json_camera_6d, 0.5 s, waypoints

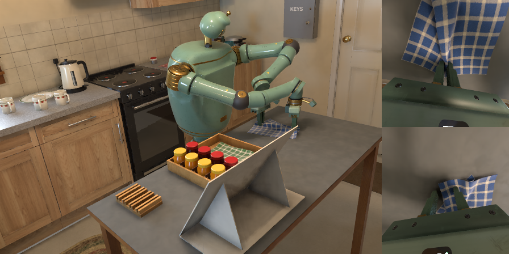R 519 -3 1630, 9 91 41, -37 41 -83, 38. L 367 -22 1705, 9 91 40, -72 34 -61, 9. Base. Camera 716, -9 -91 -40
{"right": {"position": [0.519, -0.003, 1.630], "rotation": [0.927, 0.073, -0.369, -0.365, 0.412, -0.835], "gripper": 0.038}, "left": {"position": [0.367, -0.022, 1.705], "rotation": [0.688, 0.233, -0.687, -0.720, 0.340, -0.605], "gripper": 0.009}, "base": [0.000, 0.000, 0.000]}

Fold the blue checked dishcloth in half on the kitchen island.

{"right": {"position": [0.519, -0.002, 1.630], "rotation": [0.926, 0.073, -0.369, -0.365, 0.413, -0.834], "gripper": 0.034}, "left": {"position": [0.367, -0.022, 1.704], "rotation": [0.688, 0.235, -0.686, -0.720, 0.340, -0.605], "gripper": 0.006}, "base": [0.000, 0.000, 0.000]}
